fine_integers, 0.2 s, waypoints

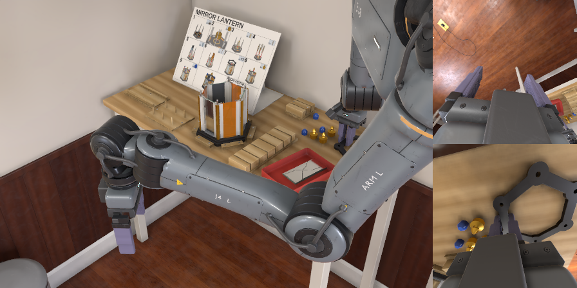R -52 -572 13, 0 0 -100, -75 66 0, 17. L 496 63 247, 0 0 -100, 0 -100 0, 94. Base. Camera 282 712 917, 6 -81 -58, -100 -5 -3
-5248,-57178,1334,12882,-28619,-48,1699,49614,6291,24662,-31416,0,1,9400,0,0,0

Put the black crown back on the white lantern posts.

-4470,-57341,6049,12924,-28662,-42,0,49616,6290,24656,-31416,0,1,9400,-12,-3,1
